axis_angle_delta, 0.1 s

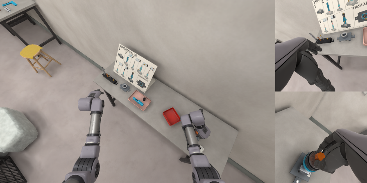R 333 -452 135, 0 1 -100, -67 -74 0, 21, tips 15 29 124, 22 64 125, 5 65 125, -11 40 62, -27 38 57. L 572 262 217, 0 0 -100, -100 0 0, 96, tips 15 12 123, 26 -105 124, 5 -106 125, -16 -106 122, -40 -102 103. Base. Camera 223 -2 1034, 45 -2 -89, -4 -100 0

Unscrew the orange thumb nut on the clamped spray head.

right position: -0.1 0.0 0.0; rotation: 0.00 0.00 1.00 29.3; gripper: 0.6; thumb: 0.2 2.5 -0.9; index: -0.1 -1.1 -0.3; middle: 0.0 -1.1 -0.5; ring: 0.0 0.0 -0.3; little: 0.0 0.0 -0.2
left position: -0.1 0.0 0.0
base: 0.0 0.0 0.0
